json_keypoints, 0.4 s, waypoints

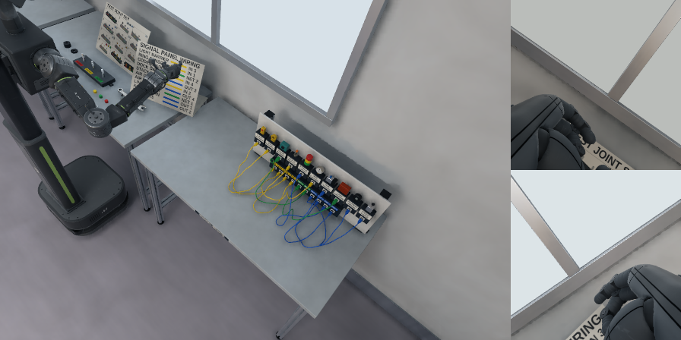R 505 -402 390, 55 79 -26, 82 -57 0, 37, tips 15 9 102, 15 77 104, 4 40 84, -9 33 73, -17 30 60. L 506 399 390, 56 -79 -26, -82 -58 0, 14, tips 14 -21 91, 14 -58 91, 5 -37 62, -8 -33 56, -18 -33 50. Base. Camera -357 -1484 1390, 52 31 -79, 64 -76 13
{"right": {"points": [439.1, -497.0, 421.3, 481.9, -385.6, 390.0, 528.9, -418.3, 390.2], "thumb": [14.6, 8.6, 102.0], "index": [14.9, 77.0, 104.4], "middle": [4.1, 39.9, 84.2], "ring": [-8.5, 33.2, 73.4], "little": [-16.6, 30.1, 59.8]}, "left": {"points": [439.0, 494.1, 420.9, 491.7, 389.5, 389.7, 519.6, 409.2, 389.8], "thumb": [13.9, -20.8, 90.8], "index": [14.1, -58.2, 91.4], "middle": [4.7, -37.0, 62.4], "ring": [-8.1, -33.5, 55.6], "little": [-17.9, -32.6, 50.0]}, "base": [0.0, 0.0, 0.000]}

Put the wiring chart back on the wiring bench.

{"right": {"points": [440.0, -497.0, 421.1, 464.9, -373.2, 389.7, 547.5, -430.6, 389.8], "thumb": [12.5, -10.5, 103.0], "index": [18.1, 89.2, 104.3], "middle": [3.8, 89.8, 105.5], "ring": [-10.5, 88.9, 102.5], "little": [-22.7, 84.1, 88.6]}, "left": {"points": [439.8, 494.1, 420.6, 492.4, 389.5, 389.3, 520.5, 409.2, 389.3], "thumb": [13.9, -20.8, 90.9], "index": [14.2, -58.9, 91.3], "ring": [-8.1, -33.4, 55.6], "little": [-17.5, -32.7, 49.4]}, "base": [-0.1, 0.0, 0.000]}
